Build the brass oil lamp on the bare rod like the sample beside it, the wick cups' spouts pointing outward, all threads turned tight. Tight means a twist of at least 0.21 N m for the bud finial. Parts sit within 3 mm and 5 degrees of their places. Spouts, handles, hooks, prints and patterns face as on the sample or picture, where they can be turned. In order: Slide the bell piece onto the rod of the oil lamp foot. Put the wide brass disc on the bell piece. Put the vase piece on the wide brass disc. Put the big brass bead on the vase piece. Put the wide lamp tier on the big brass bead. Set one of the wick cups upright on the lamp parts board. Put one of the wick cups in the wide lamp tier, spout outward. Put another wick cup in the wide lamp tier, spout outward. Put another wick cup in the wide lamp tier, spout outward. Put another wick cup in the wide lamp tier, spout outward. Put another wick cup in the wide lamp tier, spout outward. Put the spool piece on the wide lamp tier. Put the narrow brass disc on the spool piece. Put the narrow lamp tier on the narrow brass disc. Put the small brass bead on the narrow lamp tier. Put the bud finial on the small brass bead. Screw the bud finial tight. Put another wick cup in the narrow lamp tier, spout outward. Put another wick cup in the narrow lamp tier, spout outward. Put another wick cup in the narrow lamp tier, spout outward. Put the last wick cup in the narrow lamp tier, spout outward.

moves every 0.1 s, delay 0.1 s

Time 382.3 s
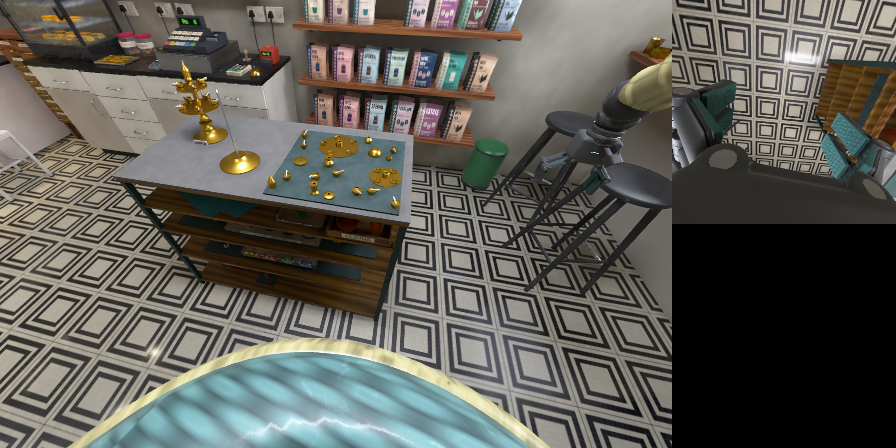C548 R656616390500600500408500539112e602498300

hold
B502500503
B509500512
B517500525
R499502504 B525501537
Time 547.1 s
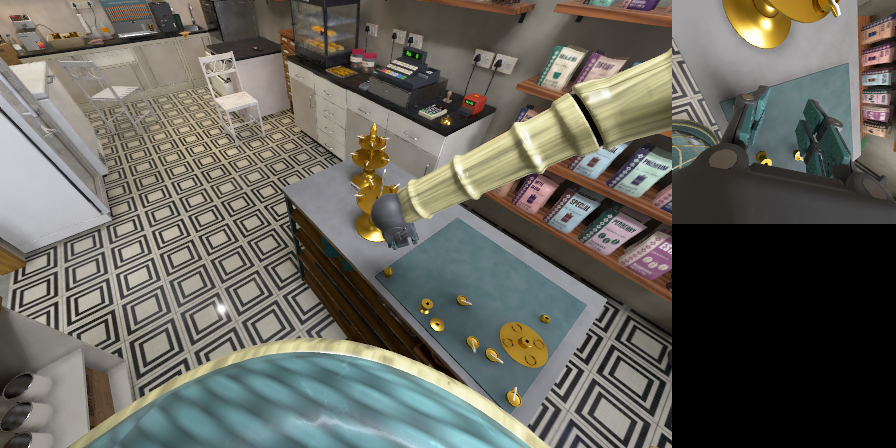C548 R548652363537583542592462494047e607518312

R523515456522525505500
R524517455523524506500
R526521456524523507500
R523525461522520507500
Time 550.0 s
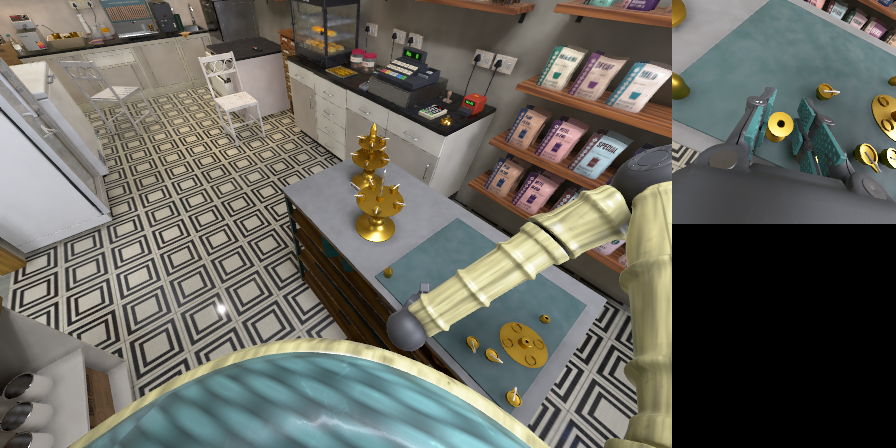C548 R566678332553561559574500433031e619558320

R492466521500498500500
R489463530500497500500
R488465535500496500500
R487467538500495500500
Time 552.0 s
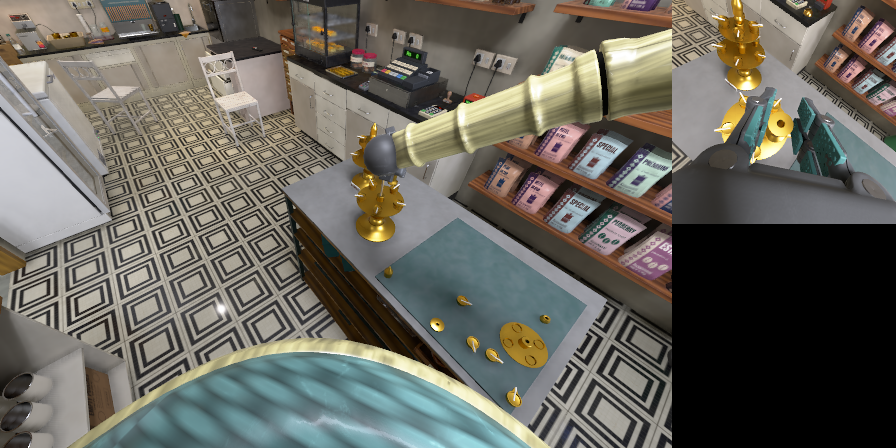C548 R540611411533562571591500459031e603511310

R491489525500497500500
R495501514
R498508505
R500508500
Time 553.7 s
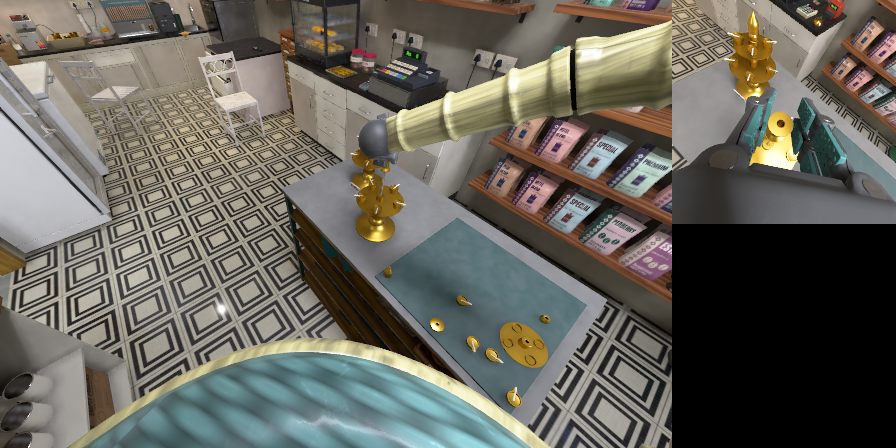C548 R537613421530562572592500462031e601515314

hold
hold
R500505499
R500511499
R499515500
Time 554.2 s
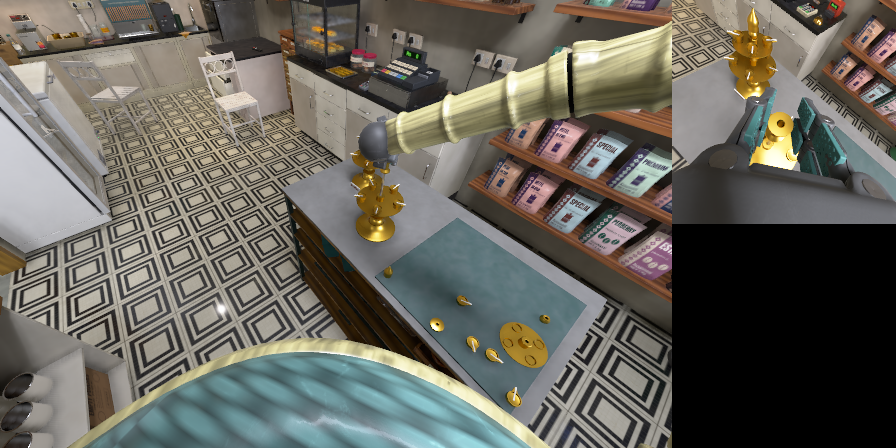C548 R537615421530562572592500462031e601517315

R499517500
R500523500
R500529500
R500532500
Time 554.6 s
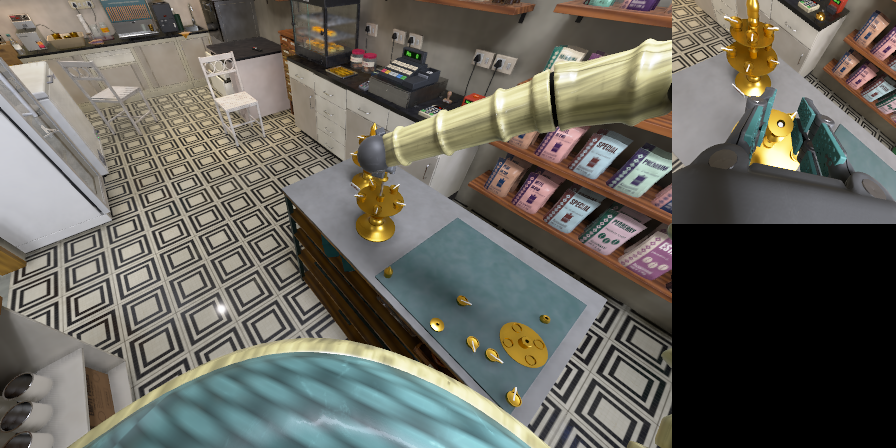C548 R537625421530562573592500462031e600523319

R500533500
R500527500
R500519500
R500513499
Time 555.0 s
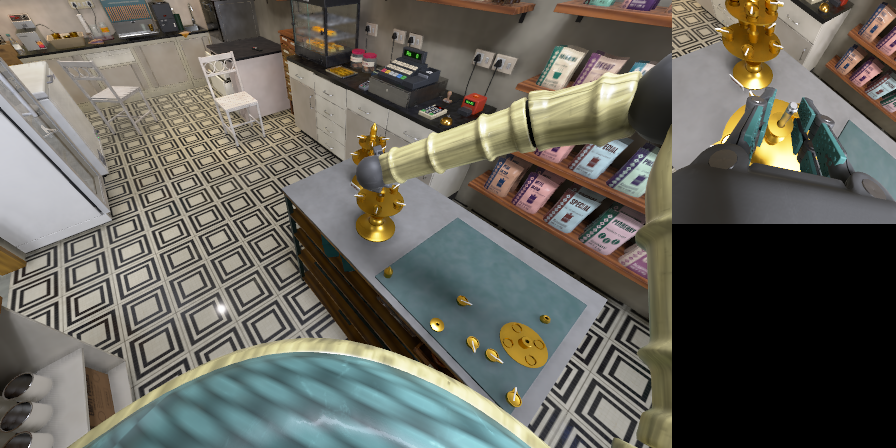C548 R537637421530562573592500462031e599530322

R500510499
R500506500
hold
hold
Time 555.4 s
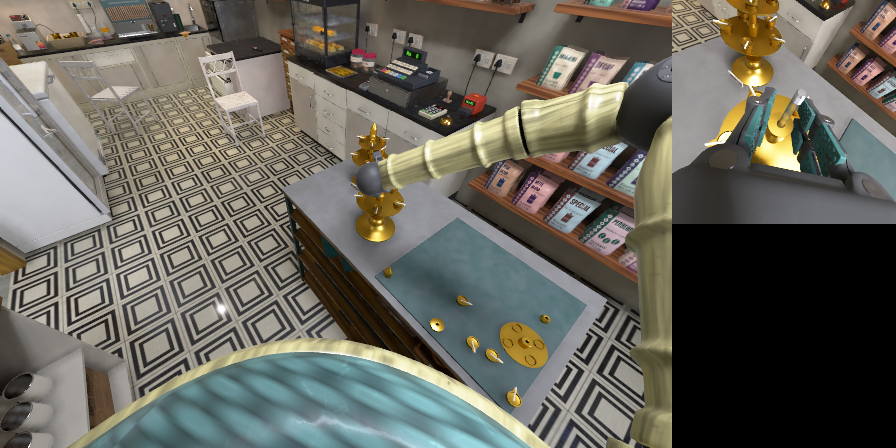C548 R537640421530562573592500462031e599532323

R500500500500500500515
hold
hold
hold
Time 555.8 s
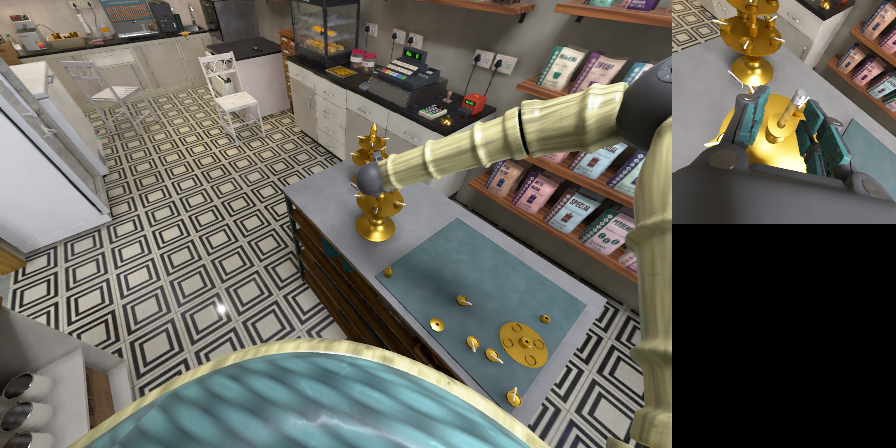C548 R537640421530562573592500462047e599532323

R499499498
R497496494
R495491487e499489496
R493487476e500483493
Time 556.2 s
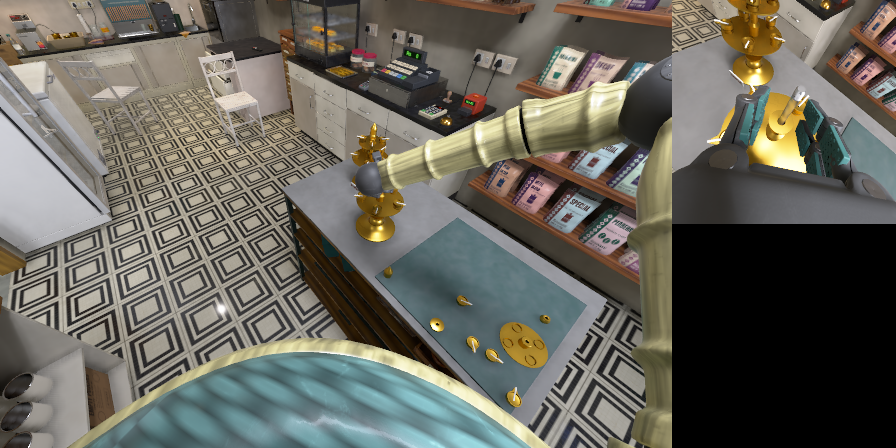C548 R536638418530562573592500462047e599530322

R492486465500501500508
R497493457500503500500
R504502453500504500500
R511511452500505500500
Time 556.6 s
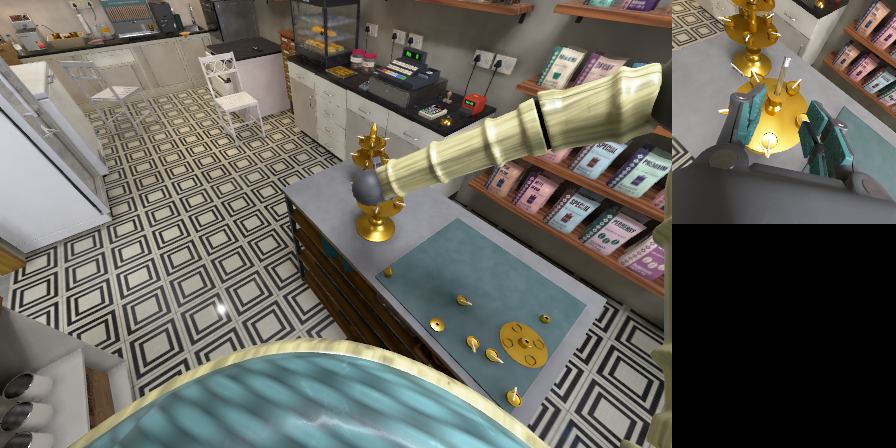C548 R535635401532561572591500459055e602525319

R516516454500506500500
R519520456499506500500
R520522457499506500500e509508498
R520523458500507499500
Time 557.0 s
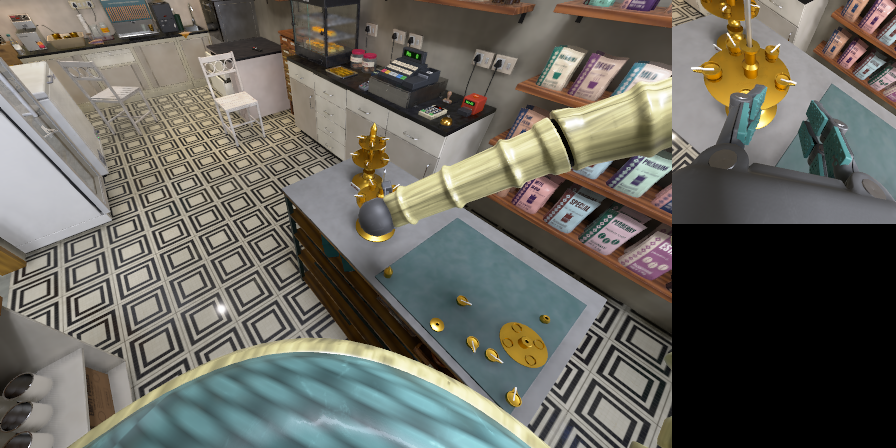C548 R542643382538562569588500452055e608527317

R520523458500507499500
R520523458499507500500
R521523457499507500500
R521523457500507500500
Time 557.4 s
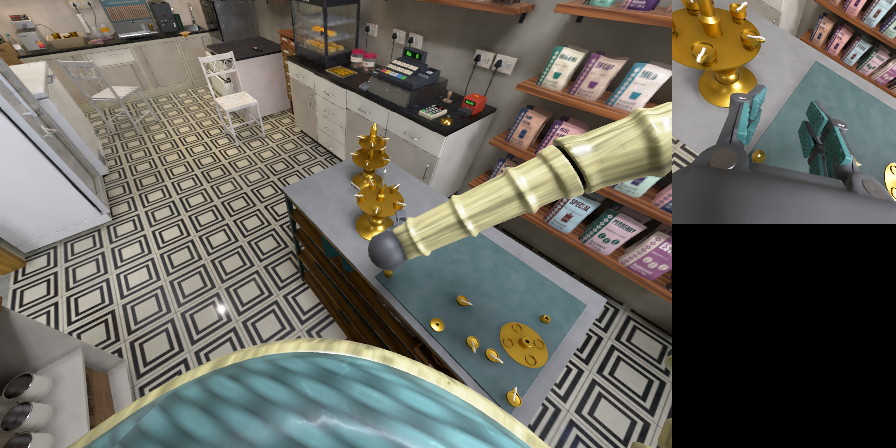C548 R551652363545562565582500443055e613533317

R520522458500506500500
R519523459499506499500e508519502
R520522458500507499500e507519503
R519522458500507500500
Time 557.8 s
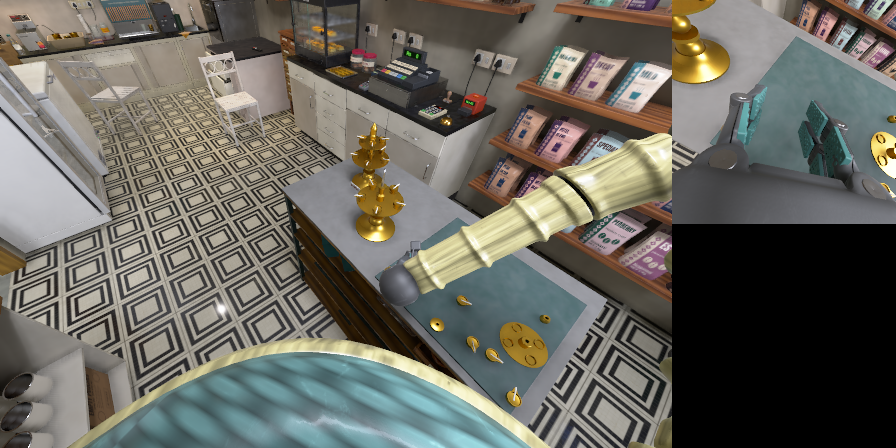C548 R561663343551561561576500435055e617541317

R520522458499506500500
R520524459499506500500
R519525460500506500500
R516525465500506499500e508532502
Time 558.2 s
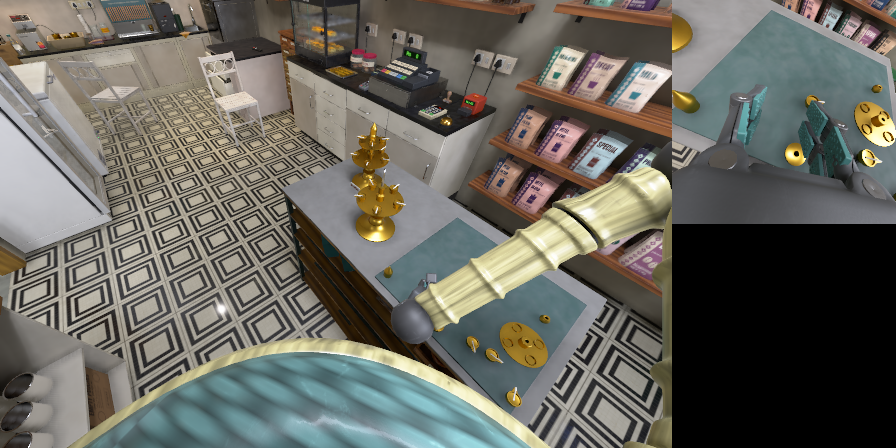C548 R570673325556562556571500429055e623554317

R513524473500505499500e504528503
R507521484e501523503
R503516493e498516503
R501508498
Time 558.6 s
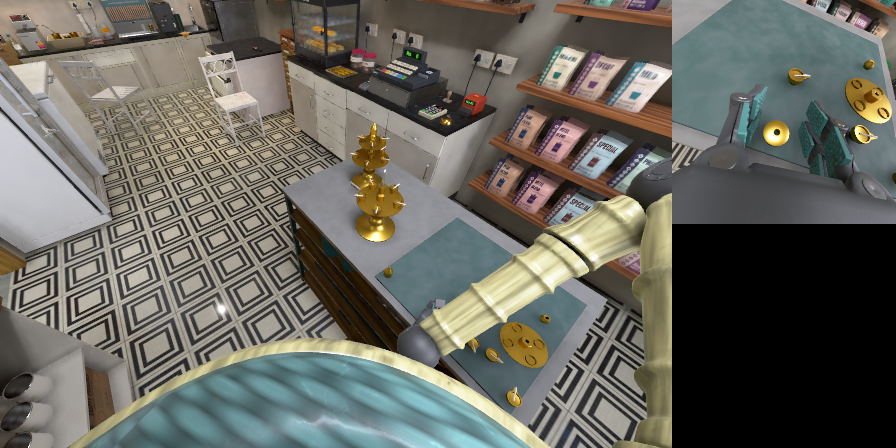C548 R573681319558561554568500427055e623564318

hold
R499500500
hold
R499501501
R499505501
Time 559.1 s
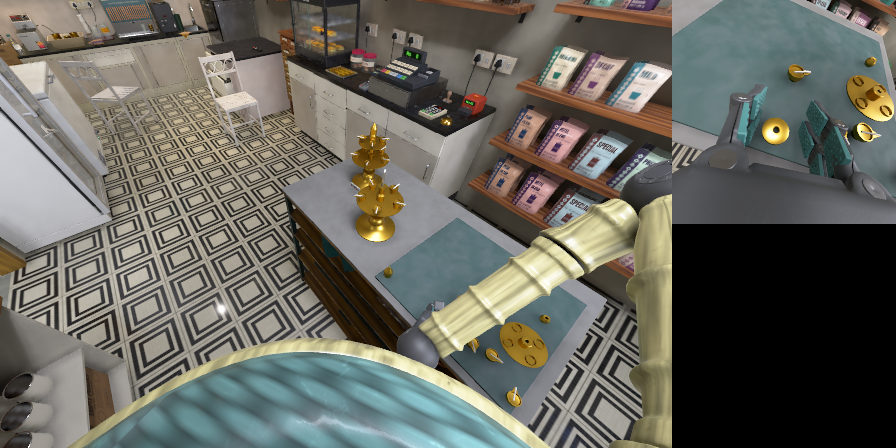C548 R572682319558561554568500427055e623565318

R499510500
R499513500
R499512500
R500507500
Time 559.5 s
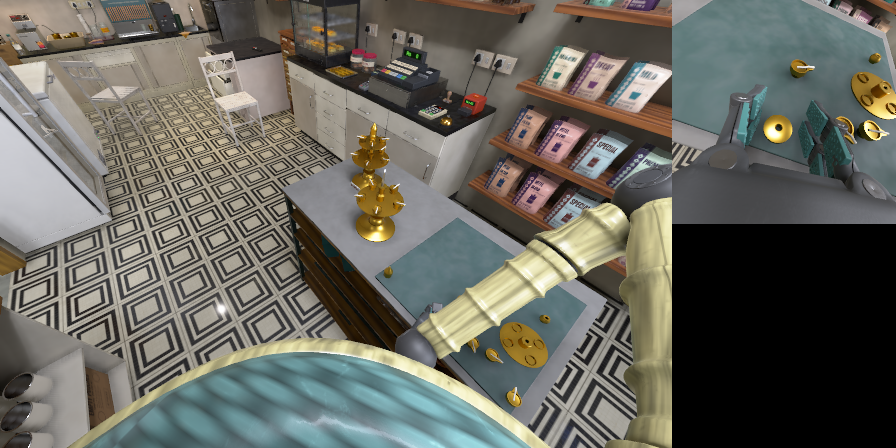C548 R572686319558561554568500427055e622569319

hold
hold
R500500500500500500479
hold
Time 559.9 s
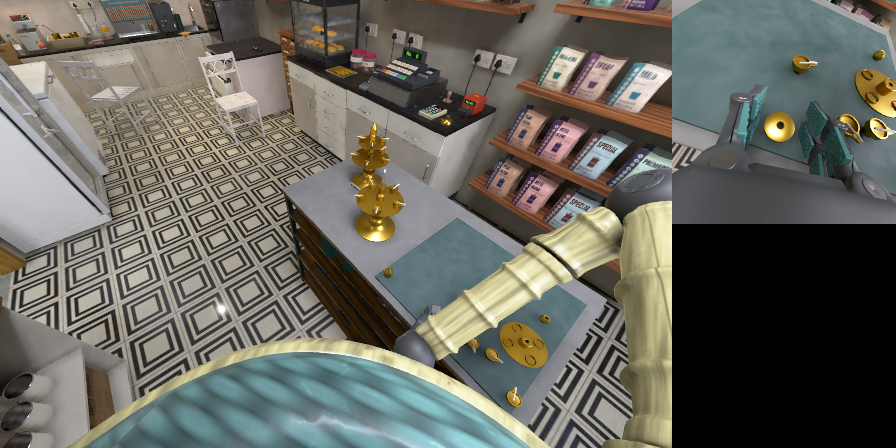C548 R572687320558561554568500427051e622570319

hold
hold
R499498500
R499492500
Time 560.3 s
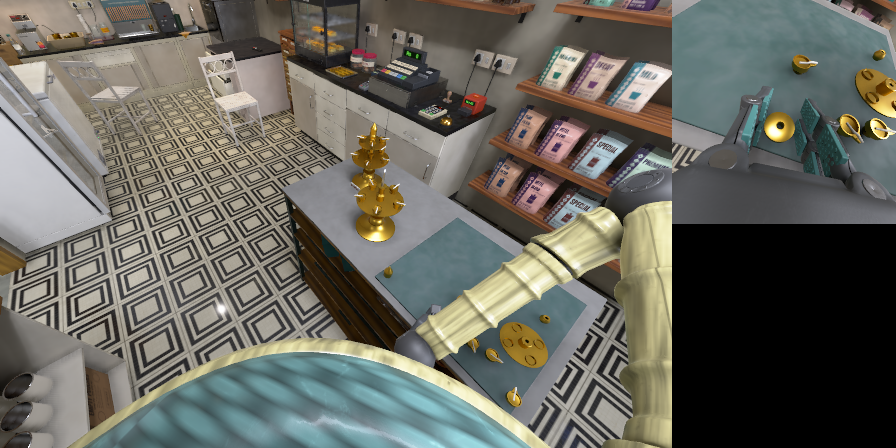C548 R572687320558561554568500427040e622570319

R499483502500500500493
R496474511500499500504e501472497
R492468522500498500500e497464497
R488466531500496500500e496460496
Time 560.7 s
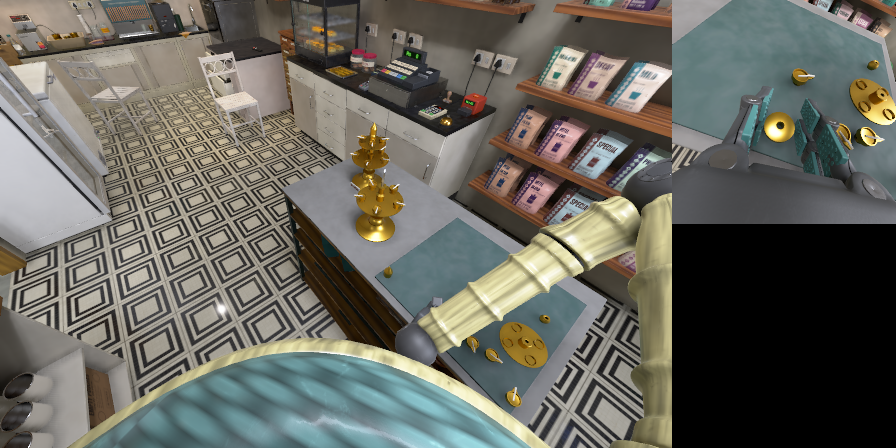C548 R571677324557561555569500428040e622559318

R486467537500495500500e493460496
R485469540500495500500
R485471542500495500500
R485471542500494500500
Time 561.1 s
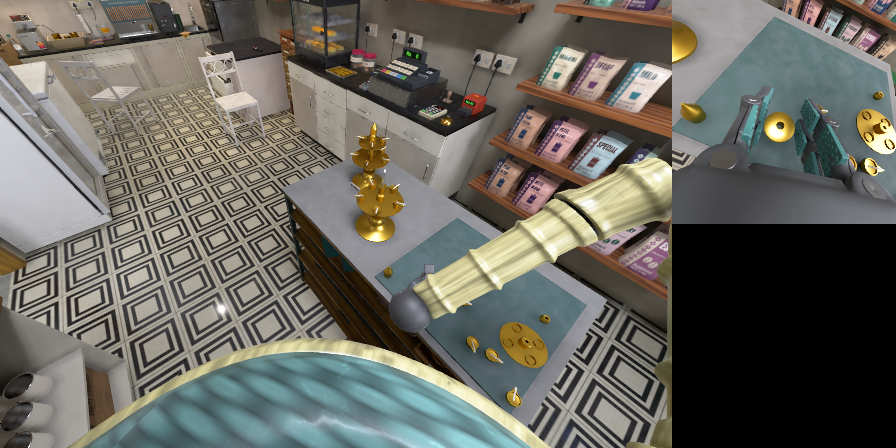C548 R565664341553561558574499433040e620543316

R486471542500494500500
R486471542501494500500
R485471541501495501500e492474494
R484471542500495501500
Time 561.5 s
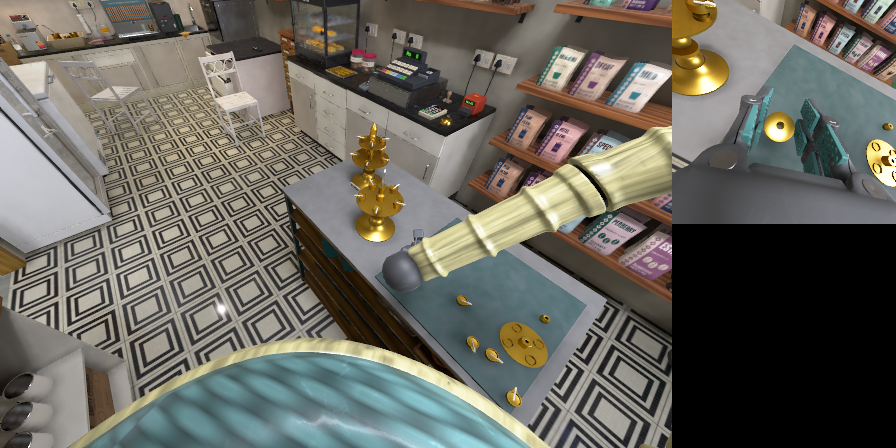C548 R558651359548561562579500439040e616531313

R485471542500495500500
R485471541500494500500
R485471541501494500500
R486471541501494500500
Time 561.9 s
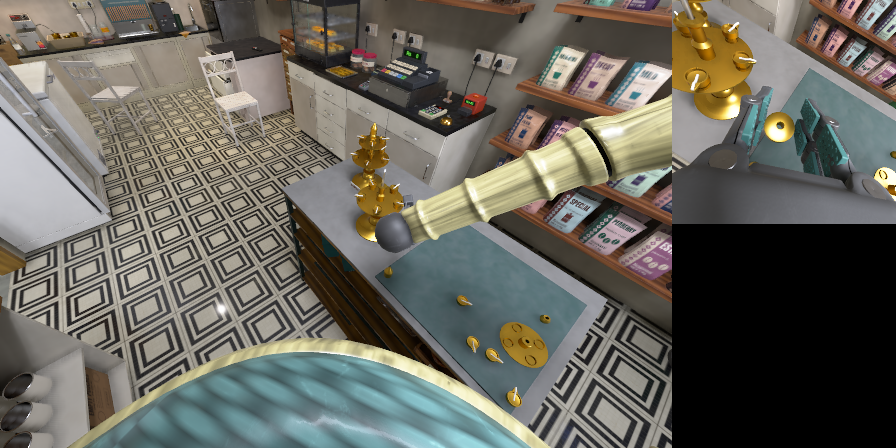C548 R551637380543562566584500446040e613523312

R485471541500494500500
R486471541500495500500
R485471542501495500500
R485472541501494500500e488489501
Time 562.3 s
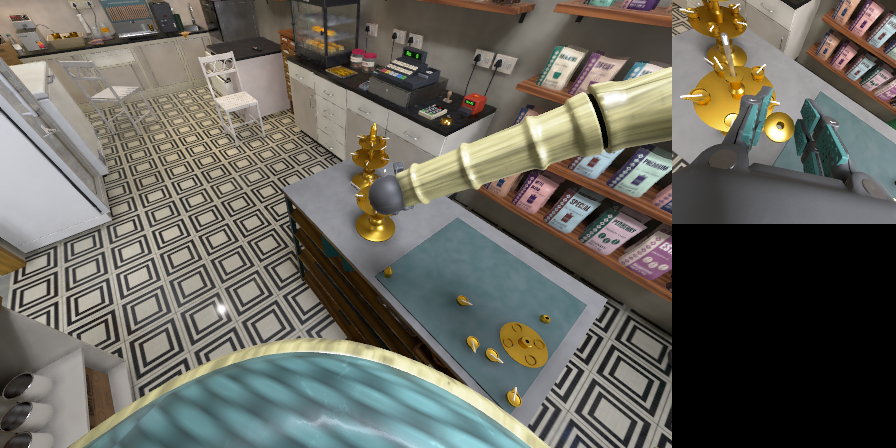C548 R546627396538562569588499452040e609518311

R485471541500494500500
R486472541500495500500
R486476540501495501500
R488484534501495500500
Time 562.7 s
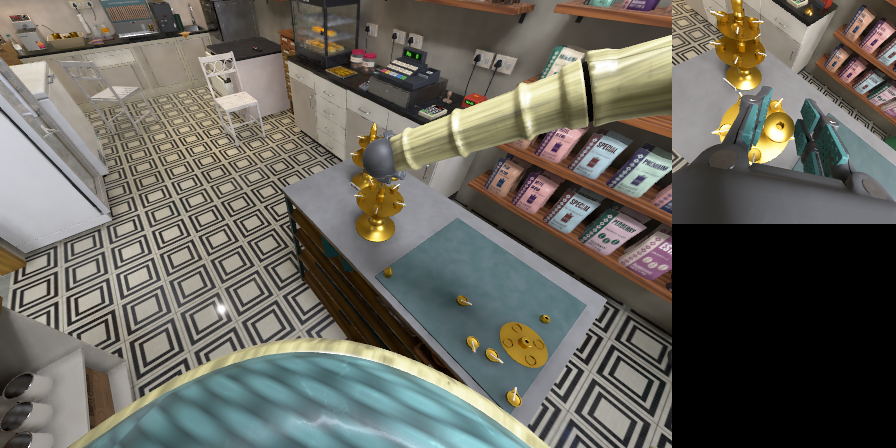C548 R539615414533562571591500459040e603515313

R492492525500496500500
R495502514
R498509505
hold
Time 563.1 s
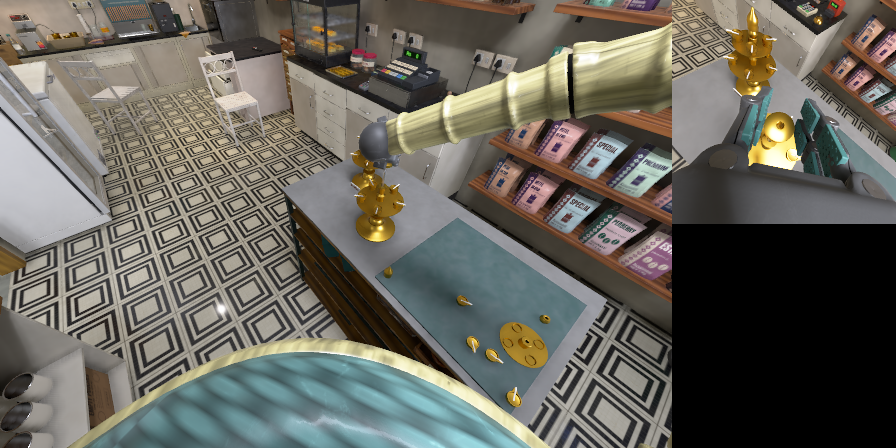C548 R537616421530562573592500462040e601517315

hold
R500500499
hold
hold
